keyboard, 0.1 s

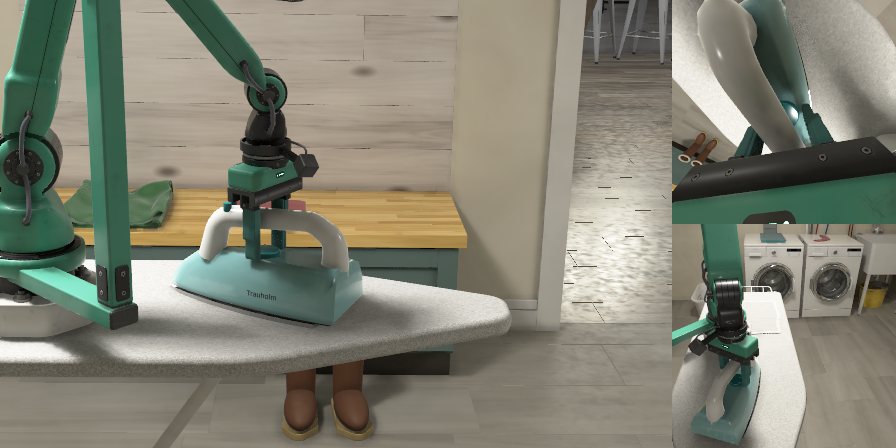R -90 507 1483, 0 100 0, -56 0 -83, 49. Camera 1475, 0 30 95, 100 -2 0

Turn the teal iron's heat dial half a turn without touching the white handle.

> q6
